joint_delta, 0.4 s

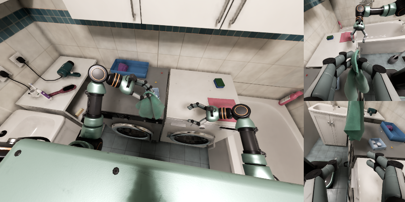R joints 0 26 99 83 -85 -1, 444 -175 1042, 10 84 -53, 98 0 19, 60, tips 0 -39 145, 12 38 146, -12 38 147. L joints 11 9 122 69 -102 30, 444 69 1203, 11 -84 -53, -98 0 -20, 0, tips 0 6 146, 12 -8 148, -12 -8 147. Torso joints 893. Base. Head 9 57. Camera 127 8 1640, 53 8 -84, 15 -99 0

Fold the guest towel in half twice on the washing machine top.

R488506518503507505501t500500500i500500500m500500500 L491511516510506506500t500471481i500525486m500524487 B549481499 E499500
